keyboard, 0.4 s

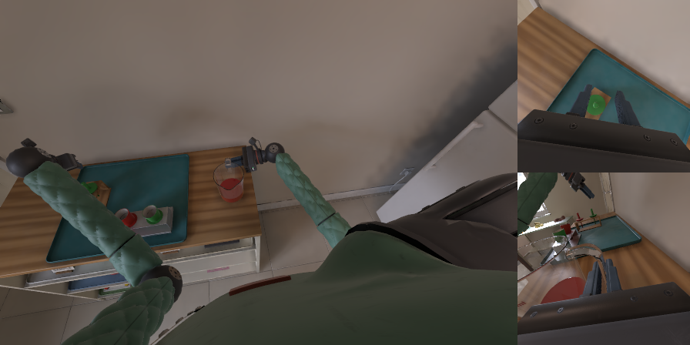R -133 735 564, -97 21 -12, -12 1 99, 10. L -691 635 463, -29 82 49, 86 0 51, 42. Base. Camera 824, 0 82 58, 100 0 0

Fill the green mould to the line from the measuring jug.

R> r3 x10
